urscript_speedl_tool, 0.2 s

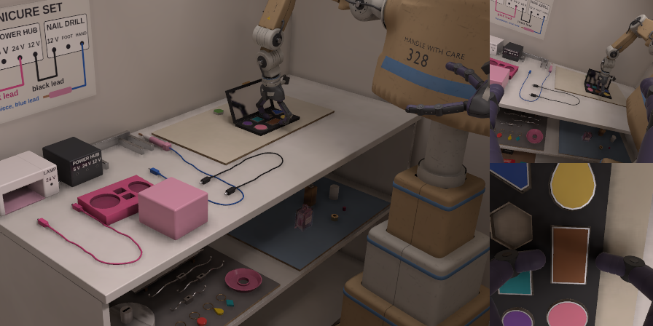R 124 827 1971, 12 98 14, 74 0 -67, 43, tips 0 -30 131, 0 29 131. L 387 423 1209, -70 7 71, 64 -38 66, 126, tips 0 75 146, 0 -74 147. Base. Camera 845, 1 45 90, 100 -3 0

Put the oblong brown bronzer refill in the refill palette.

speedl(in_tool([0.004, 0.002, -0.008, 0.00, 0.00, 0.00]), a=5) # right
rq_move(180) # right
set_thumb([0.000, 0.022, -0.015]) # right
set_index([0.000, -0.014, -0.005]) # right
speedl(in_tool([0.000, 0.000, 0.000, 0.00, 0.00, 0.00]), a=5) # left
rq_move(0) # left
set_thumb([0.000, 0.000, 0.000]) # left
set_index([0.000, 0.000, 0.000]) # left
set_base([0.000, 0.000, 0.00])
